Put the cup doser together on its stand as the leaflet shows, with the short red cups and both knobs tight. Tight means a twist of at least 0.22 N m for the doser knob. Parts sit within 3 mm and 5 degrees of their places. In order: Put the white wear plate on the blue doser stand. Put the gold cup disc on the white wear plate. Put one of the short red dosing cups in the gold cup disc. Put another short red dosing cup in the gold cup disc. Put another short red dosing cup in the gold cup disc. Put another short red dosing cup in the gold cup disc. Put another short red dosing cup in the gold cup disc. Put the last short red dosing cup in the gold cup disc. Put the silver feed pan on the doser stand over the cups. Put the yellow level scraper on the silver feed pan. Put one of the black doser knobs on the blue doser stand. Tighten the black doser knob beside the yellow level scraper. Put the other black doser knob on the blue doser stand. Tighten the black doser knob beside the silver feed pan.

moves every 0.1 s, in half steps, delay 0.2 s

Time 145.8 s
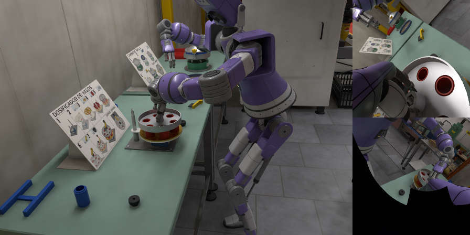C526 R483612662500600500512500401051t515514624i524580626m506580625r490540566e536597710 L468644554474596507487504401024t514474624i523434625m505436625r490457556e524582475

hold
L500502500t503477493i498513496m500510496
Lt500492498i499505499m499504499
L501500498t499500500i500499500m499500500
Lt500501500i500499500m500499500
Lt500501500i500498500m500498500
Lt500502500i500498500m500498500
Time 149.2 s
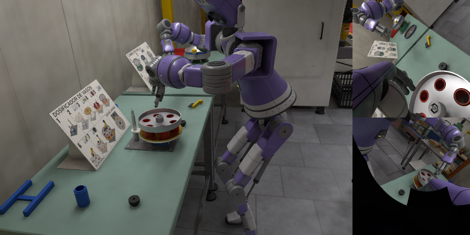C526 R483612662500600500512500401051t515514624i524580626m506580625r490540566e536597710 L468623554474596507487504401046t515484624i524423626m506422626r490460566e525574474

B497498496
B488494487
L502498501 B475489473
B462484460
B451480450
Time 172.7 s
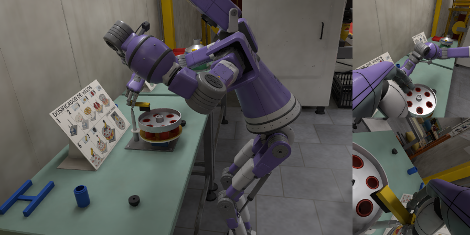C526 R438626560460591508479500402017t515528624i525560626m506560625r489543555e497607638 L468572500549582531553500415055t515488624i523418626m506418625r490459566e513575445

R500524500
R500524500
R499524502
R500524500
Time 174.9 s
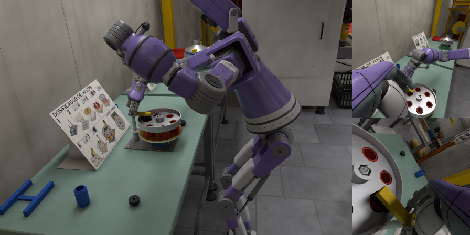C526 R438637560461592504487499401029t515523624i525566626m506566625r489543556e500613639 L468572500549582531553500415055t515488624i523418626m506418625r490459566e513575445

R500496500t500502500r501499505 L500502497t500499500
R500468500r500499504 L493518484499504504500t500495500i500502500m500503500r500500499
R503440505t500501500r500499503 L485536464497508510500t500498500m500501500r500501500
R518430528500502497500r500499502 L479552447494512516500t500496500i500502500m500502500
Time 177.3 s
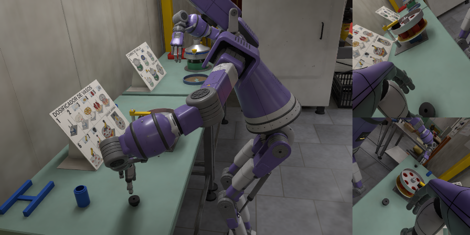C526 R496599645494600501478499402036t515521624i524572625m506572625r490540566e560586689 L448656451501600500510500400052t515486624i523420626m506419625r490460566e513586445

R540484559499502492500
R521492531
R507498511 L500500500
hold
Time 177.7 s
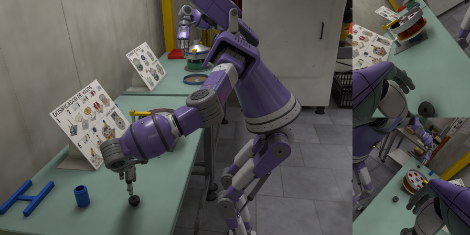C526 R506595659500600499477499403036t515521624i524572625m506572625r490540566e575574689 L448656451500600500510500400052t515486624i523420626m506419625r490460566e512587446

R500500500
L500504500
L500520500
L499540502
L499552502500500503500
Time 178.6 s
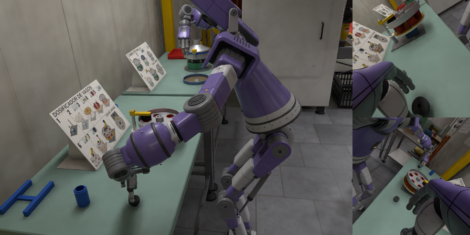C526 R506595659500600500477500403036t515521624i524572625m506572625r490540566e575574689 L448666451500600500510500401052t515486624i523420626m506419625r490460566e510592447

L500508500
L500500500
hold
Lt500497500i500503500m500503500
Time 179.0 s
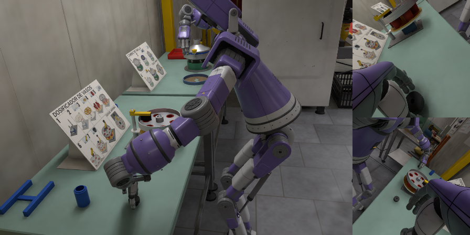C526 R506595659500600500477500403036t515521624i524572625m506572625r490540566e575574689 L447672451499600500510500401052t515486624i523420626m506419625r490460566e509595449

Lt500495500i500505500m500505500
Li500505500m500505500
Lt500496500i500506500m500505500
Lt500496500i500506500m500505500
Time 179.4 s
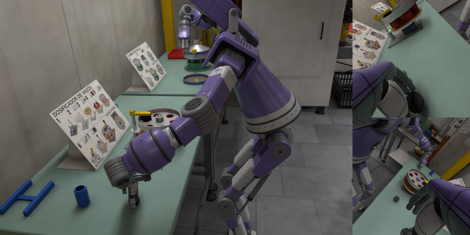C526 R506595659500600500477500403036t515521624i524572625m506572625r490540566e575574689 L448672451499600500510500401045t515483625i523423626m506423625r490460566e509595449

Lt500496500i500506500m500505500
Lt500496500i500506500m500505500
Lt500501500i500502500m500505500
Lt500501500m500505500
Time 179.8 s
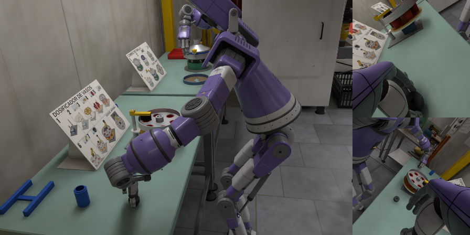C526 R506595659500600500477500403036t515521624i524572625m506572625r490540566e575574689 L448672451499600500510500401035t515479625i523429626m506429625r490460566e509595449

Lm500506500
Lt500492499i500504499m500501499r500500499
Lt501486497i500507498m500502498r500500497
L500496500t501488498i500505499m500501499
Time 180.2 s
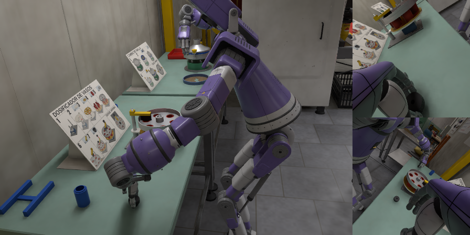C526 R506595659500600500477500403036t515521624i524572625m506572625r490540566e575574689 L448672451499600500510500401034t515482625i523431626m506433626r490460566e509595449

L500470500t501489498i499506499m500504499r500500497
L501440506500498500500t501489498i499507498r500500497
L496426533500496500500i499508498m500505498
L493424565500494500500r500500497
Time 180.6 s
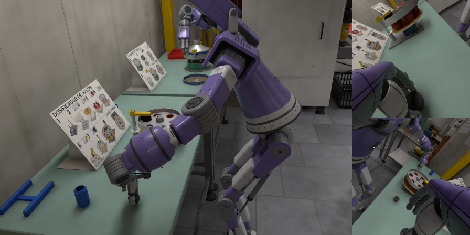C526 R506595659500600500477500403036t515521624i524572625m506572625r490540566e575574689 L448668451499600500510500401032t515479624i524431626m507432625r490460563e510593448

L491440589500490500500t501488498r500499497
L491452599500488500500t502487497i499508498m499505498
L489458605503488500500t502485497i499509498m499506498r500499497
L489458605503488500500
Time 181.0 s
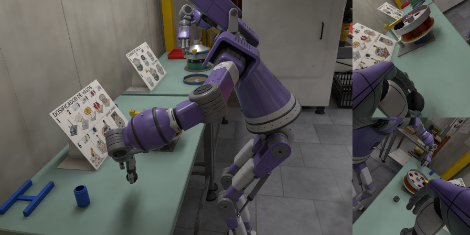C526 R506595659500600500477500403036t515521624i524572625m506572625r490540566e575574689 L446654465499600499516499401032t515479624i524432625m507432625r490459559e515583444

L488460609503488500500r500499498
L488460609502488501500
L489460605502488501500
L489458605500488500500
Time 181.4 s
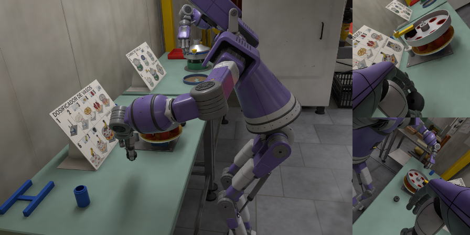C526 R506595659500600500477500403036t515521624i524572625m506572625r490540566e575574689 L444646487500600500524500403031t515478624i524432625m506433625r490458556e516580444

L487458606501488498500
L489460605503488500500e458530522
L489458608502488501500e450528529
L490458606502488501500
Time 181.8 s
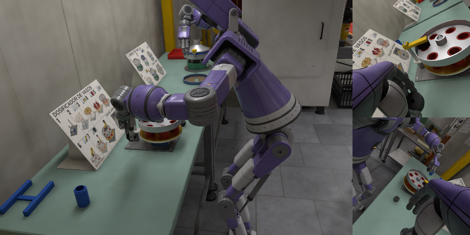C526 R506595659500600500477500403036t515521624i524572625m506572625r490540566e575574689 L442637509500600500532500405031t515479624i524432625m506433625r490458556e510586446

L487460606502486501500
L487460606500486500500
L489458608500488500500
L490460606501488498500
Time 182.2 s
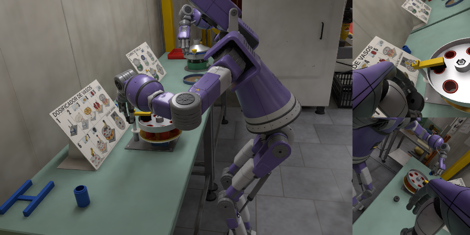C526 R506595659500600500477500403036t515521624i524572625m506572625r490540566e575574689 L439629531499600500541500409031t515479624i524432625m506433625r490458556e499592454

L489464605502488501500
L489474598502488501500e439502574
L493498575500490500500
L495520540500492500500
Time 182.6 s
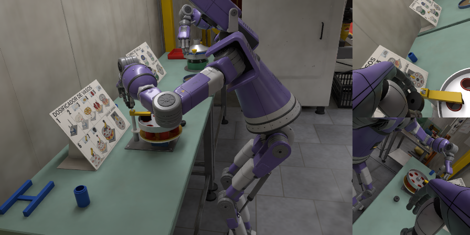C526 R506595659500600500477500403036t515521624i524572625m506572625r490540566e575574689 L437621553499600500549500413031t515479624i524432625m506433625r490458556e484597469

L499522514
hold
hold
hold
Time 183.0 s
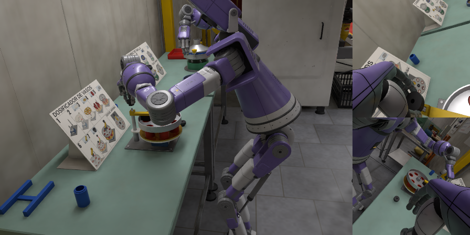C526 R506595659500600500477500403036t515521624i524572625m506572625r490540566e575574689 L436623561500600500553500415031t515479624i524432625m506433625r490458556e478598476

L500512500
L498522499
L500524497
L498518499
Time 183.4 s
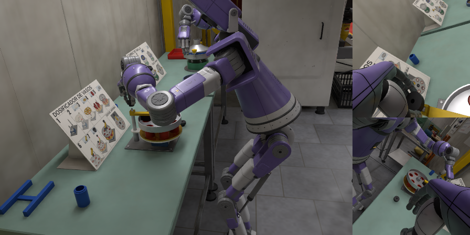C526 R506595659500600500477500403036t515521624i524572625m506572625r490540566e575574689 L436625561500600500553500415031t515479624i524432625m506433625r490458556e479598476

L500514500
L500512500
L500508500
hold
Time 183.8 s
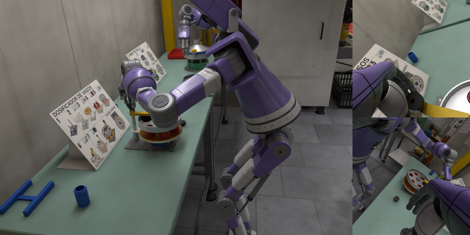C526 R506595659500600500477500403036t515521624i524572625m506572625r490540566e575574689 L436628561499600500553500415031t515479624i524432625m506433625r490458556e480600476

hold
L501504498498542499500
L501504498498586499500
L500504500500608500500i498510497m501505498r500499499
L501504498500610500500
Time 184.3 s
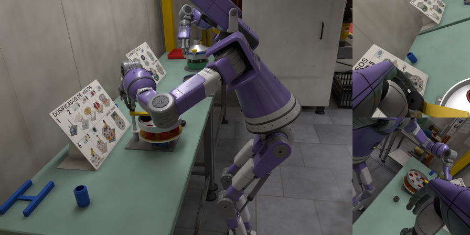C526 R506595659500600500477500403036t515521624i524572625m506572625r490540566e575574689 L436629561499600500544500410031t515478624i524431626m506432625r490458556e479600476

L501502498500610500500
L501504498497612500500
L501504498497608500500
L501502498497610500500e462460593
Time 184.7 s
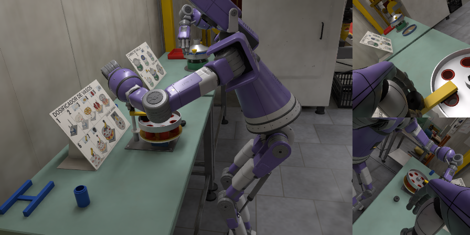C526 R506595659500600500477500403036t515521624i524572625m506572625r490540566e575574689 L436629561499600500469500405031t515478624i523431625m507432625r490457555e473600487

L501504498498610499500e467436587
L500504497498608499500e474422582
L498502499499608502500e482418578
L498502499499608502500e490422575
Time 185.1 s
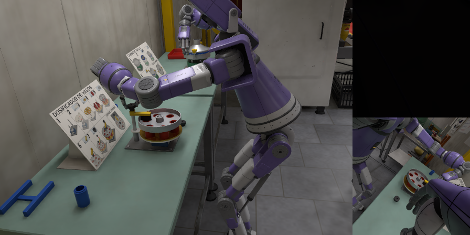C526 R506595659500600500477500403036t515521624i524572625m506572625r490540566e575574689 L437629562499600501411500454031t515478624i523431625m507432625r490457555e466592505

L498502499499606502500e497422570
L497502497497600500500e504436555
L497502497497566500500
hold
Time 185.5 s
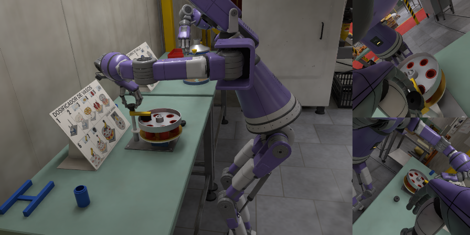C526 R506595659500600500477500403036t515521624i524572625m506572625r490540566e575574689 L437629561500600501404499529031t516478624i523431625m507432625r490457555e463575520

hold
hold
Lt501489498i499508499m500504499
Lt500496500i500503500m500502500
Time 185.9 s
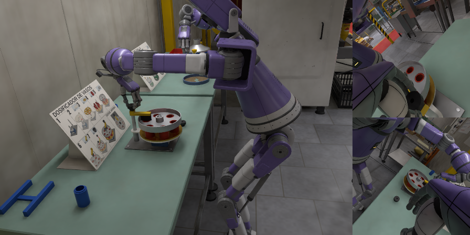C526 R506595659500600500477500403036t515521624i524572625m506572625r490540566e575574689 L437629561500600500416500555031t515478624i523431625m507432625r490457555e464571524

Lt500501500i500499500m500499500
Lt500501500
Lt501502500i500498500m500498500
Lt501502500i500498500m500498500
Lt501505500i500495500m500494500r500501502
Lt500503500m500493500r500501505
Lm500495500r500501506
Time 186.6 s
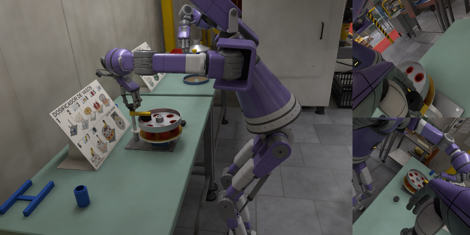C526 R506595659500600500477500403036t515521624i524572625m506572625r490540566e575574689 L436629561500600500416500555037t515480624i523428626m507429625r490457555e464571524

Lr500501505
L500500500500494500500r500501505
L500500500502458501500m500501500r500501504
L500500500502420501500r500501503e497506466
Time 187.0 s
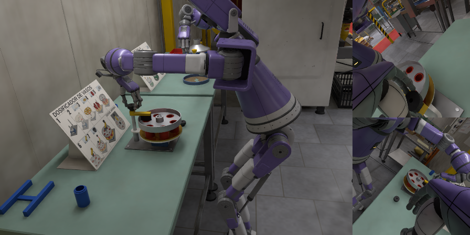C526 R506595659500600500477500403036t515521624i524572625m506572625r490540566e575574689 L436629561500600500416500555045t515483624i523424625m507423625r490458561e464571524

L500500500500400500500r500501502
L500498500501394498500e501500430
L500500500503392500500
L498498499503392500500
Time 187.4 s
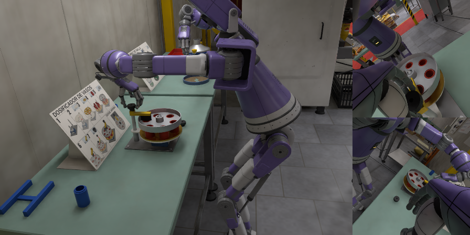C526 R506595659500600500477500403036t515521624i524572625m506572625r490540566e575574689 L436629561499600499401499511045t515483624i523424625m507423625r490460566e463572518

L500500500503394500500e521494396
L500498500503392500500
L500498500503392500500
L500500500503394500500e540480408
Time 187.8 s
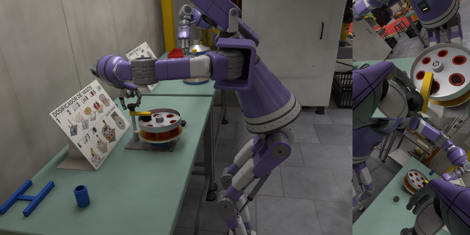C526 R506595659500600499477499403036t515521624i524572625m506572625r490540566e576573689 L436629561499600499421499439045t515483624i523424625m507423625r490460566e466572499

L500498500503394500500
L502498501503400500500e537454443
L502496501502410501500
L502498501502424501500
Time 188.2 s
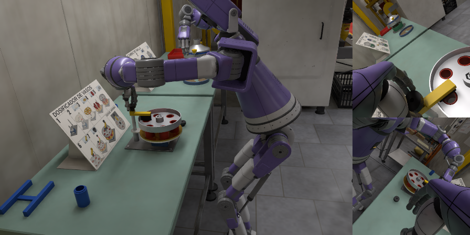C526 R506595659500600499477500403036t515521624i524572625m506572625r490540566e575574689 L436629561500600499484499401045t515483624i523424625m507423625r490460566e473568481

L500498500502434501500e515458494
L503500500503436500500e509478495
L503502500501434498500e501506496
L500502500500432500500e494530495
